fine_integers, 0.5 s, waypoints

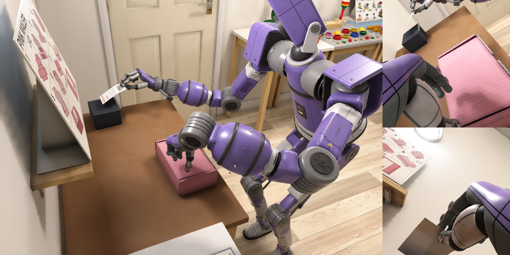R 618 -419 946, 98 2 -21, 21 0 98, 0, tips 15 41 124, 23 53 125, 6 52 125, -10 42 56. L 565 76 917, 0 0 -100, -11 99 0, 44, tips 15 -18 124, 24 -76 126, 6 -77 126, -10 -41 66. Base. Camera 830 690 1538, -35 -73 -59, -91 41 2
61824,-41891,94598,13501,13778,11151,0,1523,4105,12378,2311,5294,12481,585,5151,12528,-979,4213,5608,56521,7569,91717,1770,-31358,-50,4401,1501,-1757,12400,2396,-7649,12557,614,-7667,12562,-979,-4051,6592,0,0,0

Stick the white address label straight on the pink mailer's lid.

60639,-37585,95707,13744,13981,11030,0,1631,5039,12049,2216,4778,12349,541,4639,12312,-974,4150,5630,56517,7569,91704,1771,-31355,-48,4456,1513,-1733,12401,2413,-7703,12548,613,-7692,12558,-980,-3994,6592,-4,-2,1
